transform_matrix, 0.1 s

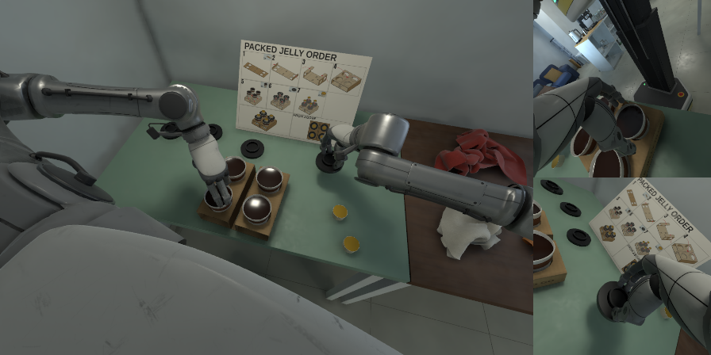R 587 70 110, 0 0 -100, 71 70 0, 41, tips 14 22 134, 26 79 135, 6 79 135, -11 45 61. L 333 313 117, 0 0 -100, 48 88 0, 83, tips 11 -1 134, 25 -100 135, 7 -101 135, -11 -45 67. Base. Head 28 57. Camera 117 35 668, 48 26 -84, 47 -88 0
right matrix: -0.703 0.711 0.002 0.587 0.711 0.703 0.002 0.070 0.000 0.003 -1.000 0.110; gripper: 0.041; thumb: 0.014 0.022 0.134; index: 0.026 0.079 0.135; middle: 0.006 0.079 0.135; ring: -0.011 0.045 0.061
left matrix: -0.877 0.481 0.004 0.333 0.481 0.877 -0.003 0.313 -0.005 -0.001 -1.000 0.117; gripper: 0.083; thumb: 0.011 -0.001 0.134; index: 0.025 -0.100 0.135; middle: 0.007 -0.101 0.135; ring: -0.011 -0.045 0.067
base: 0.000 0.000 0.000
head: 0.494 0.995

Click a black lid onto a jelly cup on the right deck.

right matrix: -0.705 0.710 -0.001 0.549 0.710 0.705 0.000 0.107 0.001 -0.001 -1.000 0.127; gripper: 0.026; thumb: 0.014 0.032 0.132; index: 0.025 0.075 0.135; middle: 0.006 0.074 0.133
left matrix: -0.925 0.379 0.004 0.351 0.379 0.925 -0.004 0.344 -0.005 -0.002 -1.000 0.125; gripper: 0.082; thumb: 0.011 -0.002 0.134; index: 0.025 -0.099 0.135; middle: 0.006 -0.099 0.135; ring: -0.011 -0.043 0.072
